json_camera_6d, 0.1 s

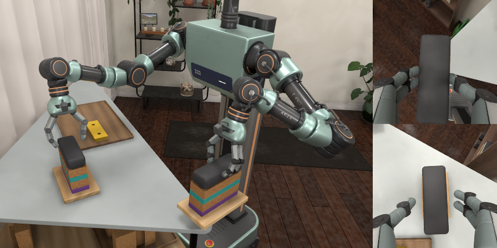R -391 51 1034, 13 97 21, -85 21 -48, 72, tips 0 -45 145, 12 44 146, -12 44 146. L 94 123 906, -31 92 24, -66 -39 65, 51, tips 0 33 144, 12 -35 146, -12 -35 147. Base. Camera 1546, 5 -87 -48
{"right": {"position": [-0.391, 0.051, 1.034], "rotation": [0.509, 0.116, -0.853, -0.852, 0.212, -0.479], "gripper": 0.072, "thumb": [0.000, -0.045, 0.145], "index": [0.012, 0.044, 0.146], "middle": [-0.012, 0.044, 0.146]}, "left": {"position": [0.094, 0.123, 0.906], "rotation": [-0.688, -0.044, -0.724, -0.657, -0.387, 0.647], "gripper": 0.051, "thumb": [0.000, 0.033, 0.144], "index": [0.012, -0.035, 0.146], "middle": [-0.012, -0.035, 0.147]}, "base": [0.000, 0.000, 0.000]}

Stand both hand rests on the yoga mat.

{"right": {"position": [-0.392, 0.067, 1.044], "rotation": [0.508, 0.116, -0.853, -0.852, 0.212, -0.479], "gripper": 0.073, "thumb": [0.000, -0.045, 0.145], "index": [0.012, 0.044, 0.146], "middle": [-0.012, 0.044, 0.146]}, "left": {"position": [0.095, 0.121, 0.906], "rotation": [-0.688, -0.044, -0.724, -0.657, -0.386, 0.648], "gripper": 0.036, "thumb": [0.000, -0.006, 0.128], "index": [0.012, -0.002, 0.136], "middle": [-0.012, -0.001, 0.136]}, "base": [0.000, 0.000, 0.000]}
